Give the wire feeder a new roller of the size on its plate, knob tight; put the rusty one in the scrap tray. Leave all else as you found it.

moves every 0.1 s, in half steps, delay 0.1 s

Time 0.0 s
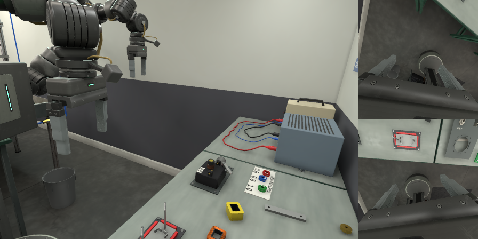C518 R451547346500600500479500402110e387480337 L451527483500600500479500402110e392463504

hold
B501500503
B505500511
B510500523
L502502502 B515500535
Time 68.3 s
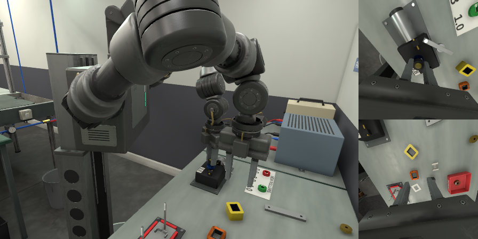C518 R538578359500600500587500450045e498493316 L532600422500600500512500401025e527492473

L502500500500580500500
L502500500500534500500
hold
hold
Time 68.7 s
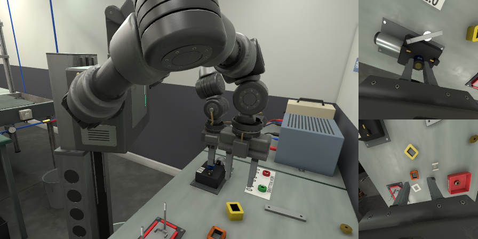C518 R538578359500600500587500450045e498493316 L532600422500600500466500406025e525490471

hold
L502500500500498500516
hold
hold
hold
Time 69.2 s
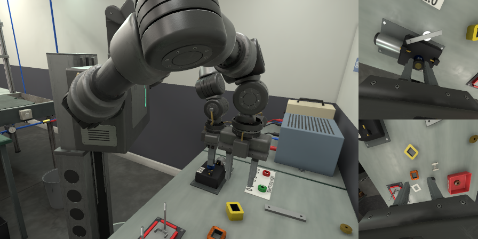C518 R538578359500600500587500450045e498493316 L532600422500600500466500406040e525490471

hold
hold
L498498500500474500500
L498498500500426500500
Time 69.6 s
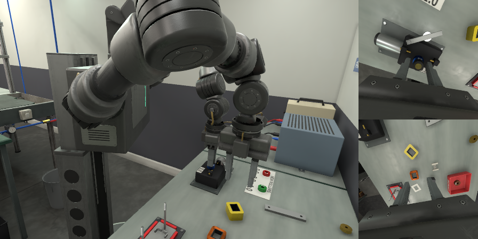C518 R538578359500600500587500450045e498493316 L532600422500600500471500404041e525491472

L500498500500386500500
L500500500500374500500
L500500502500372498500
L500500502500370498500
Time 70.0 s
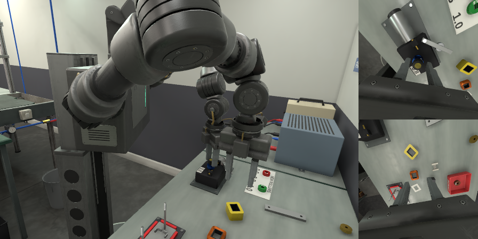C518 R538578359500600500587500450045e498493316 L532600422500600500550500414041e529495475

L500500500500368500500
L500500500500370500500
L500500500500372500500
L500500500500370500500e513524508
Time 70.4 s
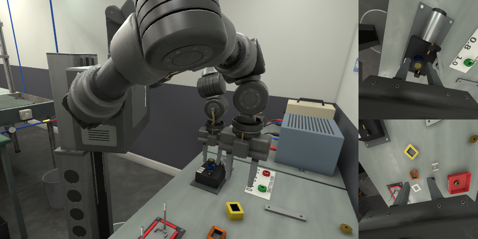C518 R538578359500600500587500450045e498493316 L532600422500600500599500486041e533501477

L500500500500370500500
L500500500500370500500
L500500500500370500500
L500500500500372500500
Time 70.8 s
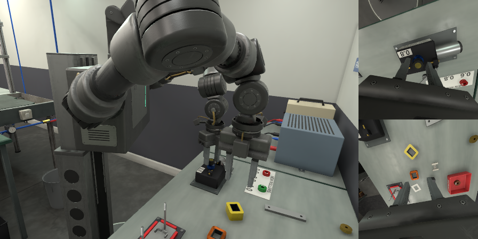C518 R538578359500600500587500450045e498493316 L532600422500600500573500569041e536507479

L498500500500370500500e506516503
L498500500500372498500e498498498
L498500500500370498500
L498500500500370500500e498496498
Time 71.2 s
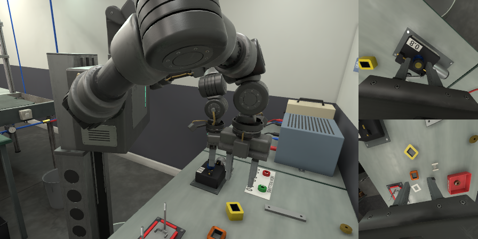C518 R538578359500600500587500450045e498493316 L532600422501600500491500600041e536509479

L500500502500370502500
L502500502500370500500e496492497
L500500500500372500500e498498498
L500498500500372500500e498496498
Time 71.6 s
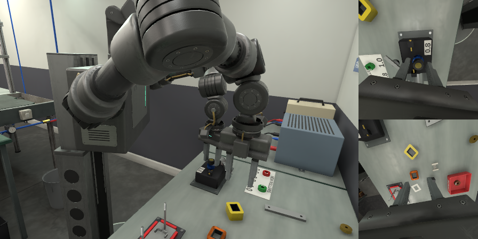C518 R538578359500600500587500450045e498493316 L532600422500600500416500555041e536508479

L498500500500398500460e498496498
L500500500500444500500
hold
hold
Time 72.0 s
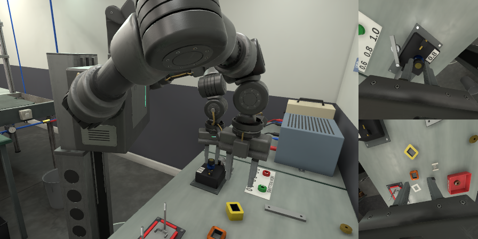C518 R538578359500600500587500450045e498493316 L532600422500600500401500511026e536508479

hold
hold
L500500500500528500500
L500500500500574500500e491478495
L500500500500612500500
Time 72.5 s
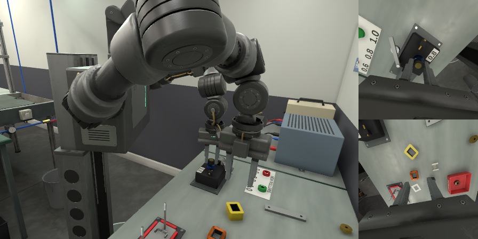C518 R538578359500600500587500450045e498493316 L532600422500600500406500533025e535506479

L500500500500628500500
L500500500500630500500
L500500500500630500500e483470489
L500500500500630500500
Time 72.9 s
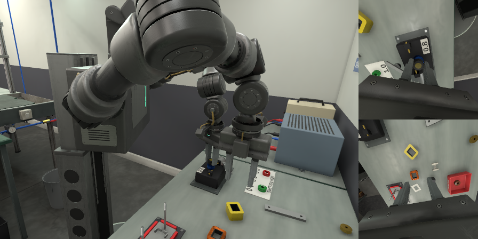C518 R538578359500600500587500450045e498493316 L532600422500600500466501594025e533501477

L500500500502628500500
L500500500502630500500
L500500500500630500500e480470485
L500500500502630500500
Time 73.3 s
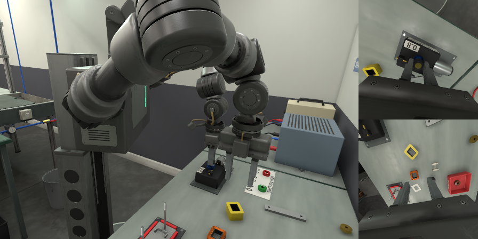C518 R538578359500600500587500450045e498493316 L532600422500600499552501585025e530496475

L500500500502628500500e489488490
L500500500500630500500
L500500500500632500500e500500500
L500500500500632500500e500500500
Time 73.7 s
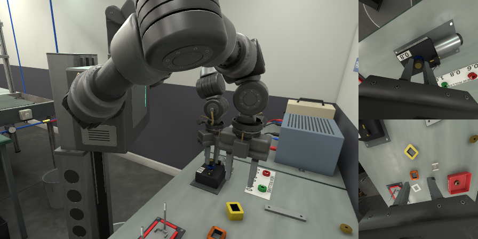C518 R538578359500600500587500450045e498493316 L532600422500600500599500512025e528493474

L500500500500628500500e504504503
L500500500500630500500e498498500
L500500500500630500500e500500500
L500500500500630500500e502502502
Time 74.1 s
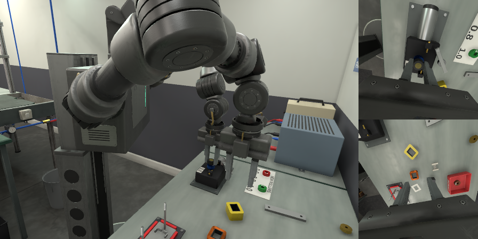C518 R538578359500600500587500450045e498493316 L532600422500600500571500430025e528494474

L500500500500630500500e502502502
L500500500500628500500
L500500500500628500500
L500500500500602500500
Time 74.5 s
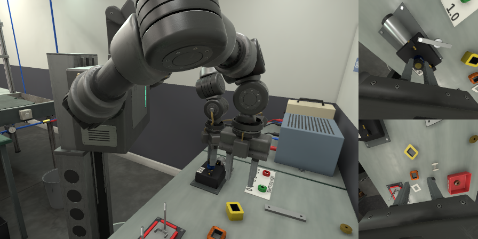C518 R538578359500600500587500450045e498493316 L532600422500600500490500400025e526492473

L502500500500556500500
hold
hold
hold
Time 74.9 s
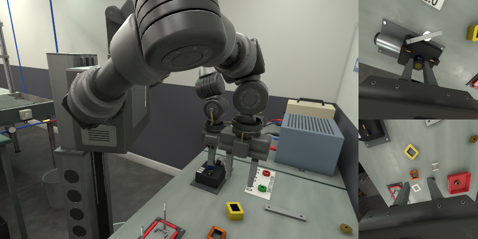C518 R538578359500600500587500450045e498493316 L532600422500600500466500406025e525491472

L500500500500500500516
hold
hold
hold
hold
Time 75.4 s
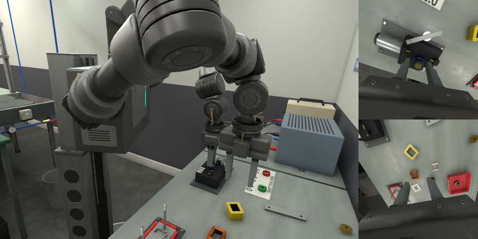C518 R538578359500600500587500450045e498493316 L532600422500600500466500406041e525491472

hold
L500498500500472500500
L500498500500426500500
L500500500498388500500
L500500502498374500500
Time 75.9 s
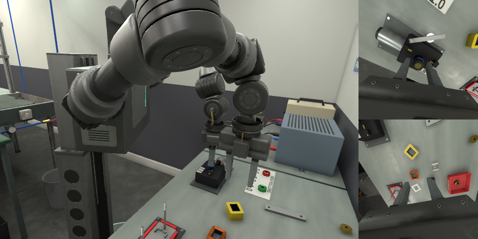C518 R538578359500600500587500450045e498493316 L532600422500600500498500400041e528494474

L500500502500370500500
L500500500500370500500e515522508
L500500498500370500500
L500500500500370500500
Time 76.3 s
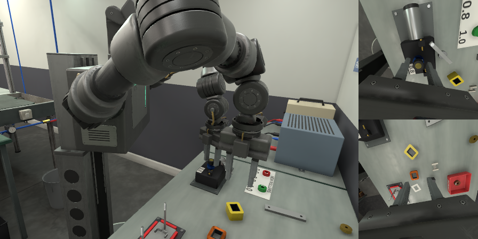C518 R538578359500600500587500450045e498493316 L532600422500600500576500435041e531498476

L500500502500370500500
L500500502500372500500
L500500500500372500500
L500500500500370500500
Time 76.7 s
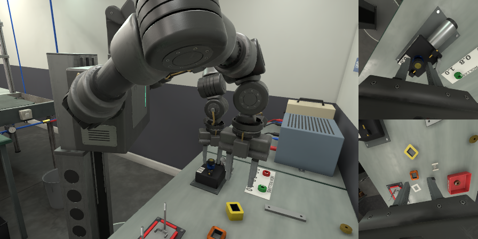C518 R538578359500600500587500450045e498493316 L532600422500600500598500520041e535505479

L500500500500370500500e510522504
L500500500500372500500
L498500500500372500500
L498500500502370500500e500506498
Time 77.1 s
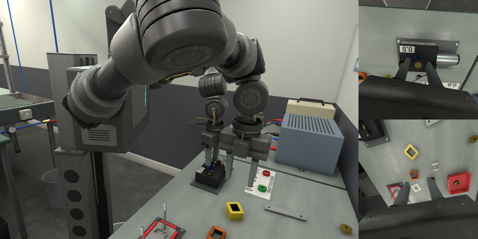C518 R538578359500600500587500450045e498493316 L532600422500600499546501589041e537510480

L500500500502372500500
L500498500500370500500e495490495
L498500500500372500500
L500500502500370500500e496490497
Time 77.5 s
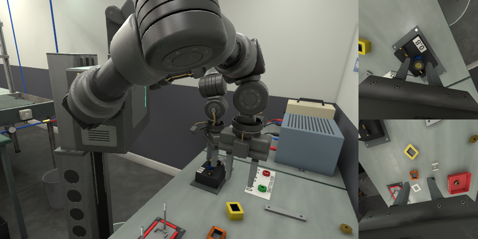C518 R538578359500600500587500450045e498493316 L532600422500600500459500591041e537509480

L500502500500370500500
L500498500500370500500e498498498
L498500500500398500460e496492497
L500498502500444500500
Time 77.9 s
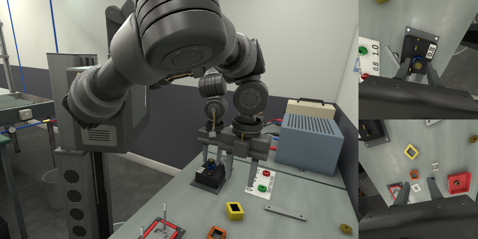C518 R538578359500600500587500450045e498493316 L532600422500600500403500526041e536509479

hold
hold
hold
hold
L500500500500528500500
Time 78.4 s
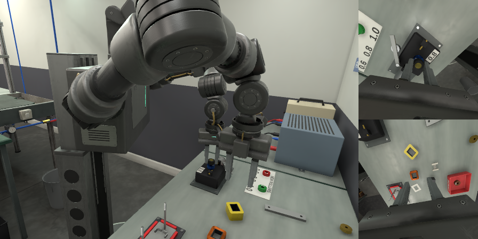C518 R538578359500600500587500450045e498493316 L532600422500600500401500512026e536508479

L500500500500574500500
L500500500500612500500e489472494
L500500500500626500500
L500500500500628500500
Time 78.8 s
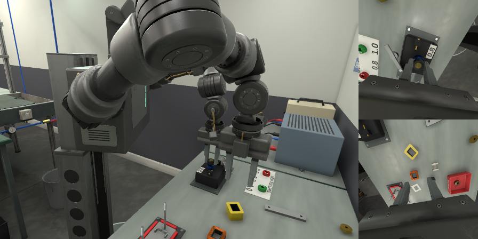C518 R538578359500600500587500450045e498493316 L532600422500600500421500561026e534504478

L500500500500630500500
L500500500500632500500e482470487
L500500500500630500500
L500500500500630500500
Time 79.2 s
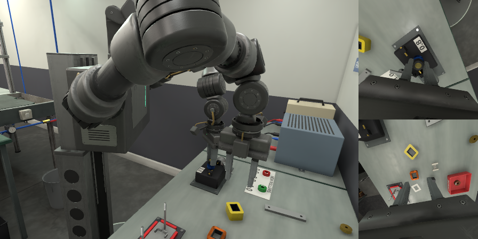C518 R538578359500600500587500450045e498493316 L532600422500600500499500600026e531499476

L500500500500628500500
L500500500500630500500e478470484
L500500500500630500500e486482488
L500500500500630500500e493490493
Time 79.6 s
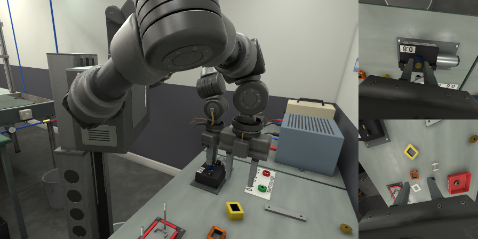C518 R538578359500600500587500450045e498493316 L532600422500600500577500563026e528494474

L500500500500630500500e504502503
L500500500500630500500
L500500500500630500500e502502502
L500500500500630500500e500502500
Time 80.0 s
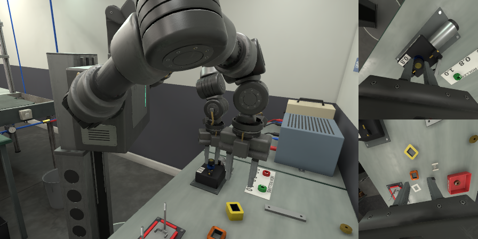C518 R538578359500600500587500450045e498493316 L532600422500600500598500479026e528493473

L502500500500630500500e504506503
L502500500500630500500
L502500500500630500500e500500500
L502500500500630500500
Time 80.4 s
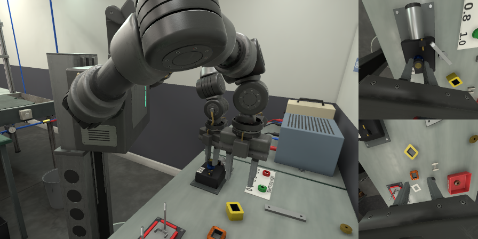C518 R538578359500600500587500450045e498493316 L532601422500600500544500410026e528494473

L502500500500628500500
L502500500500602500500
L502500500500554500500
hold
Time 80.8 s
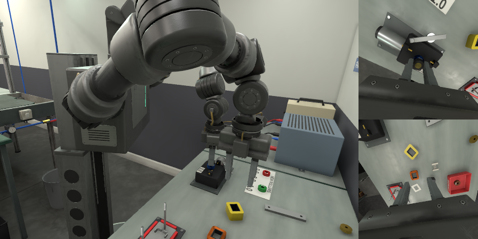C518 R538578359500600500587500450045e498493316 L532601422500600500469500405026e526491472

hold
hold
L502500500500500500515
hold
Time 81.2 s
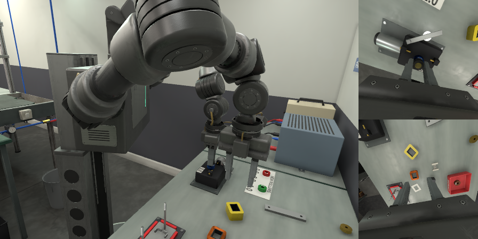C518 R538578359500600500587500450045e498493316 L532601422500600500466500406026e525491472

L500500500
hold
L498500502500490500500
L500500500500450500500
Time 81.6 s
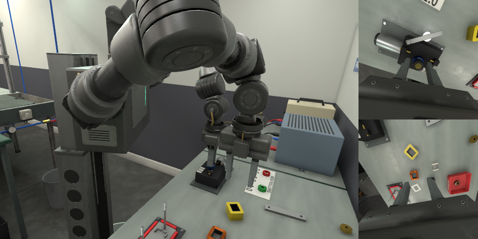C518 R538578359500600500587500450045e498493316 L532601422500600500466500406041e525491472

L500500500500404500500
L500500500498378500500
L500500502500372500500
L500500502500370500500
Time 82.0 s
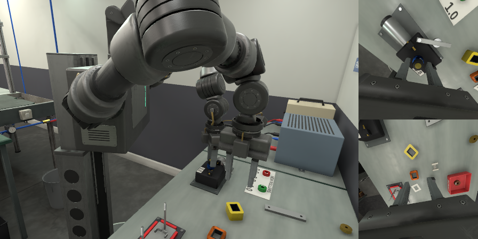C518 R538578359500600500587500450045e498493316 L532601422500600500530500405041e529496475

L498500500500370500500
L500500500500370500500
L500500500500372500500e513522508
L500500500500372500500
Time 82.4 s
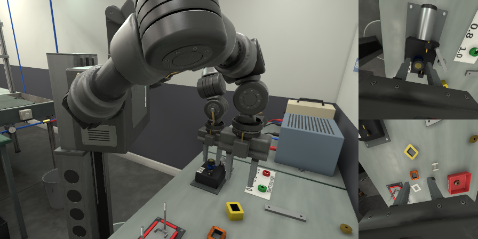C518 R538578359500600500587500450045e498493316 L532601422499600500594500465041e533501478

L500498500500372498500
L500500500500370500500
L500500500500370500500
L500500500500370500500
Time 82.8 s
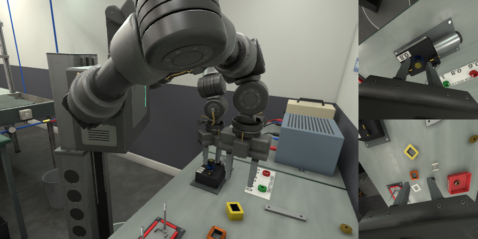C518 R538578359500600500587500450045e498493316 L532600422500600499586500551041e536507479

L498500500500370500500e506520501
L498500500500372500500e498498498
L500500500502370500500
L500500500502370500500e499498496
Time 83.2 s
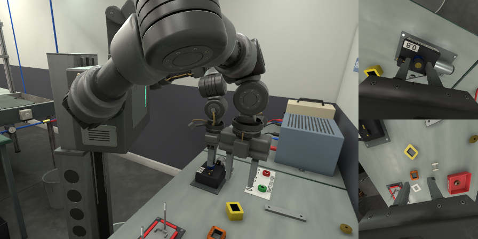C518 R538578359500600500587500450045e498493316 L532600422500600500514500599041e536509479

L500500500500370500500e500502498
L500500502500370498500e498494500
L498500502500372500500e498498498
L498500500500372500500
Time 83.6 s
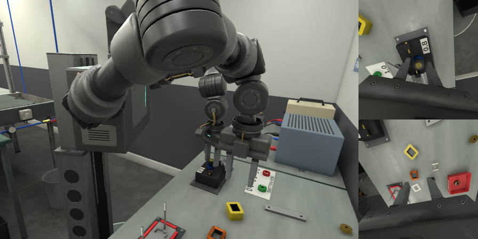C518 R538578359500600500587500450045e498493316 L532601422500600500431500572041e536509479

L500498500500378500460e500496502
L500500500500420500500
L502500500500466500500
L500500500
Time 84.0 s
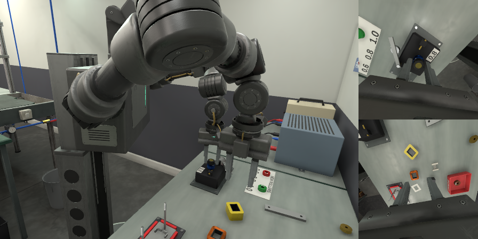C518 R538578359500600500587500450045e498493316 L532600422500600500401500513026e536509479

L500500500500508500500
L500500500500550500500
L500500500500596500500e491478495
L500500500500624500500
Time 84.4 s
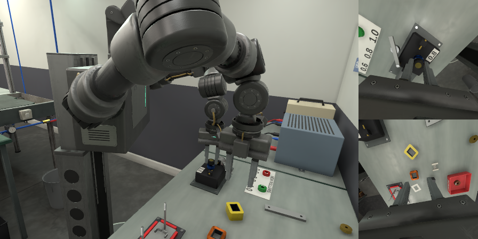C518 R538578359500600500587500450045e498493316 L532600422500600500405500532025e536507479

L500500500500630500500e485468492
L500500500500630500500
L500500500500630500500
L500500500500630500500e485472492
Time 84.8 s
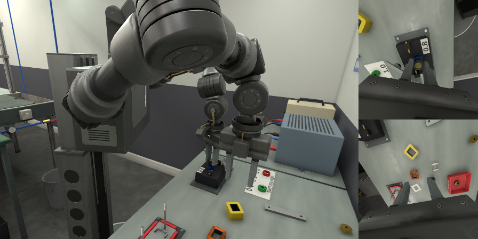C518 R538578359500600500587500450045e498493316 L532600422500600500466500594025e533501477

L500500500500628500500
L500500500500628500500
L500500500500628500500e482472487
L500500500500630502500
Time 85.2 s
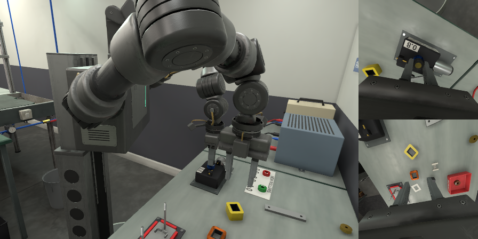C518 R538578359500600500587500450045e498493316 L532601422500600500552500586025e529496475

L500500500500630500500e491488495
L500500502500630500500
L500500502500628502500e502502502
L500500502500628500500e504504503
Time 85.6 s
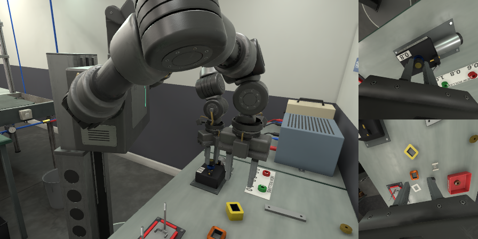C518 R538578359500600500587500450045e498493316 L532601422500600500599500512025e528493474

L500500502500630500500e504506503
L502500502502630500500e500502498
L502500502502630500500e498500498
L502500500500628500500e502504500
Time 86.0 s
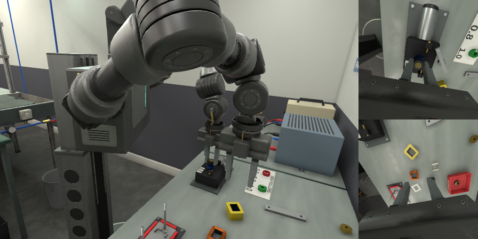C518 R538578359500600500587500450045e498493316 L532601422500600500571500430025e528494474

L502500500502630500500
L502500500502630500500
L502500500500624500500
L502500500500582500500
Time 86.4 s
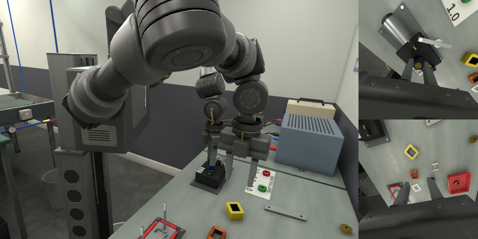C518 R538578359500600500587500450045e498493316 L532601422500600500491500400026e526492472

L500500500500536500500
hold
hold
hold
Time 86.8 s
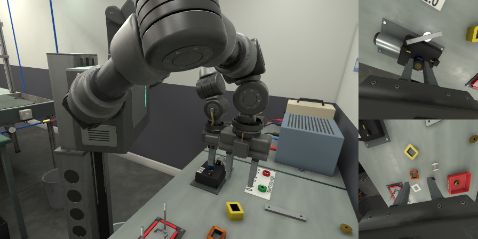C518 R538578359500600500587500450045e498493316 L532601422500600500467500406026e525491472

L500500502500502500524
hold
hold
hold
L498500500
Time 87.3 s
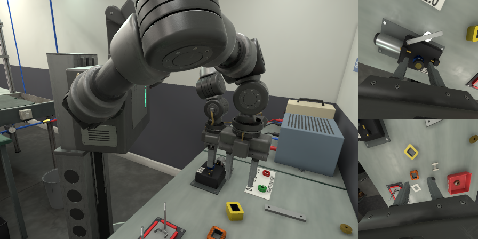C518 R538578359500600500587500450045e498493316 L532601422500600500466500406050e525491472

hold
L500488500
L500468500
L501444506500498500500
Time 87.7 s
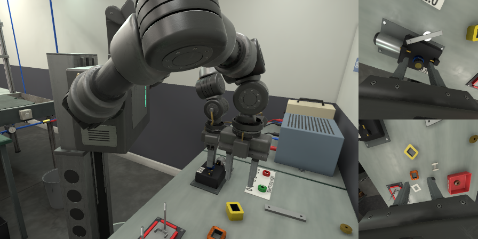C518 R538578359500600500587500450045e498493316 L532599422500600500466500406050e525489473

L500428516500496500500
L502424537500490500500
L503432559500482500500
L506446568500480500500
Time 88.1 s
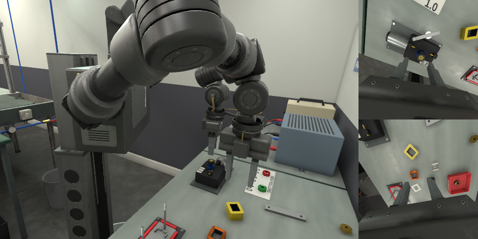C518 R538578359500600500587500450045e498493316 L532585427500600500471500404050e521479482

L503462557502484500500
L502476537502490500500
hold
hold
